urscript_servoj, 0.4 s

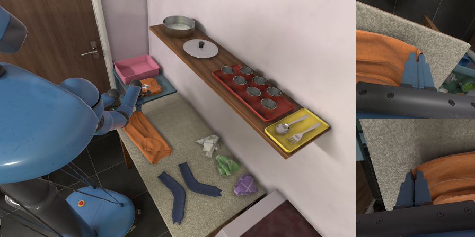R joints -6 36 56 0 -91 -138, 641 -155 67, 1 0 -100, -59 -81 0, 6. L joints -32 26 72 0 -95 -4, 525 -66 66, 5 -3 -100, 59 81 0, 4. Torso joints 725. Base. Camera -308 -599 1147, 66 10 -75, 24 -97 7
servoj([-0.1102, 0.6284, 0.9760, -0.0055, -1.5949, -2.4027]) # right
rq_move(237) # right
servoj([-0.5659, 0.4606, 1.2544, -0.0005, -1.6599, -0.0617]) # left
rq_move(244) # left
set_torso([0.725])
set_base([0.000, 0.000, 0.0000])

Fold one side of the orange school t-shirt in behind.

servoj([-0.0931, 0.6000, 1.1235, -0.0055, -1.7175, -2.4200]) # right
rq_move(249) # right
servoj([-0.5845, 0.4356, 1.3881, 0.0051, -1.7243, -0.0415]) # left
rq_move(255) # left
set_base([0.000, 0.000, -0.0003])
